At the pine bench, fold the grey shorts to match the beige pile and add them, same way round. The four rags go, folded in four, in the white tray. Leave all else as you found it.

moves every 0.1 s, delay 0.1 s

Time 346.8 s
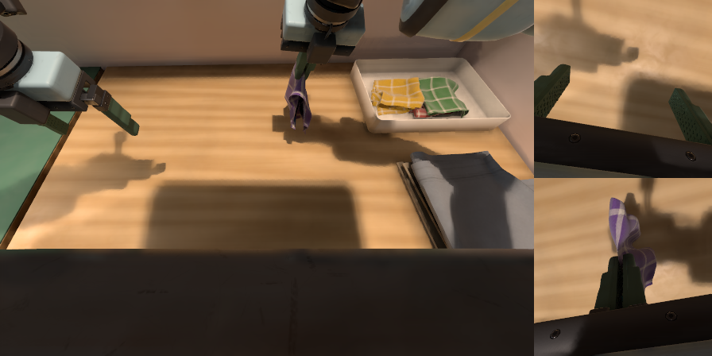C562 R514571343490594533599510502003e588529294 L424570308500598520600500499110e360531258 E500562

R523501519501501506500
R523502518501500506500
R524502518501500506500
R524502517500500506500
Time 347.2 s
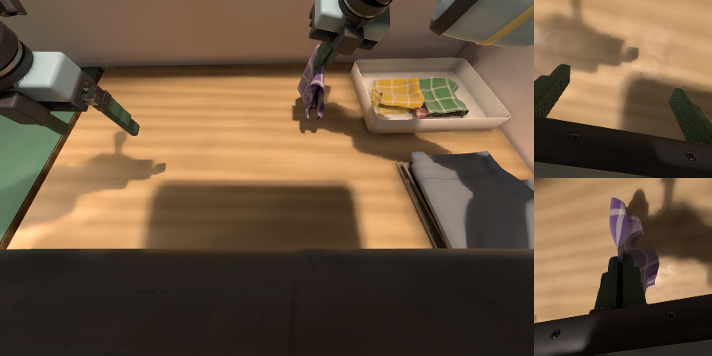C562 R524573351482592534598519502003e597533291 L424570308500598520600500499110e360531258 E500562

R525501517501500506500
R526502516501501506500
R526503514501501506500
R526504513501500506500
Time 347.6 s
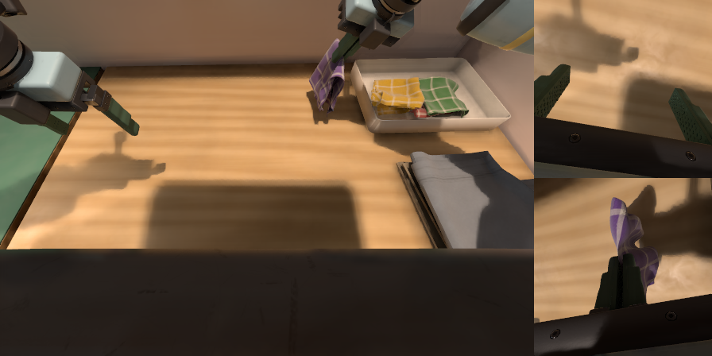C562 R536574358473590535596529501003e605538286 L424570308500598520600500499110e359531258 E500562

R526505513501500506500e515505489
R526507512500500506500
R526508512500500506500
R526511511501501506500
